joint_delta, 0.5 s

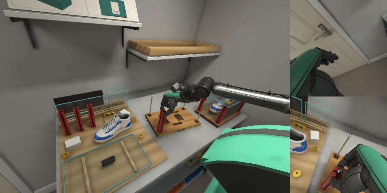R joints 85 120 -83 130 81 -44 41, 379 -440 144, 11 23 -97, 94 -35 2, 7, tips 15 31 124, 16 60 125, 7 45 63, -10 43 56, -22 42 51. L joints 90 67 -38 116 79 -106 40, 445 286 371, 0 1 -100, -100 0 0, 96, tips 15 12 123, 21 -106 124, 4 -106 125, -13 -107 122, -28 -104 102. Torso joints 239. Base. Head -42 26. Camera 128 -61 493, 61 -60 -52, -66 -75 9

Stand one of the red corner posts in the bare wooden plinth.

R496498499502490500508493t503521493i503479492m500501500r500500500l500500499 B500500500
